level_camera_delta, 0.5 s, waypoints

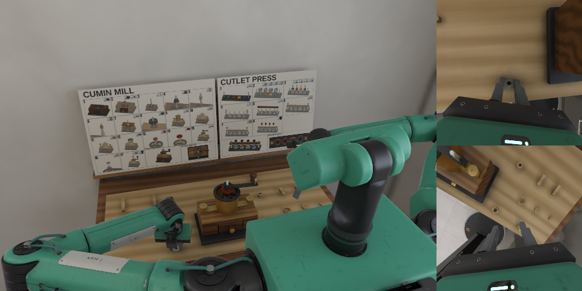R 280 750 867, -15 98 10, 58 1 82, 46. L -140 906 759, 1 97 25, 100 0 -3, 22. Camera 932, 0 55 84, 100 0 0

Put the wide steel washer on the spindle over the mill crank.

R566584491489543488500 L500502500500500500478
